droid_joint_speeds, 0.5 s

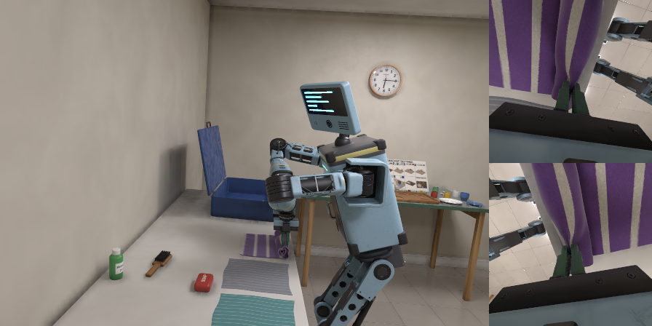R joints 120 19 -130 126 -101 54 15, 310 -93 53, -4 0 -100, 100 1 -4, 5. L joints 107 25 -116 125 74 -69 15, 303 83 52, -4 0 -100, -100 -2 4, 7. Torso joints 463. Base. Camera 386 1621 662, 8 -98 -16, -99 -9 6

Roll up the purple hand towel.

[-0.07, 0.07, 0.08, -0.15, 0.28, 0.04, -0.33, 1.00, 0.00, 0.02, 0.03, -0.14, 0.26, 0.04, -0.24, 1.00, -0.002, 0.000, 0.000, 0.000]
